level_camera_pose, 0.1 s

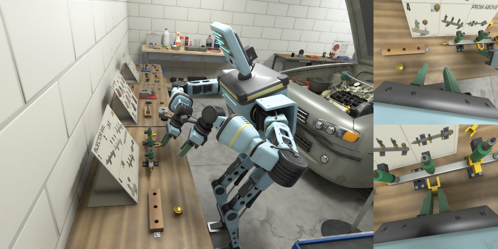R -71 643 1028, -45 89 -7, -17 -1 99, 13. L 27 532 804, -50 86 6, 13 0 99, 39. Base. Camera 729, 4 45 89, 100 -8 0
R482661507455589493483499599013 L507633451450586506513500599039 B500500500

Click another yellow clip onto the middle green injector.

R481661507455589493483499599000
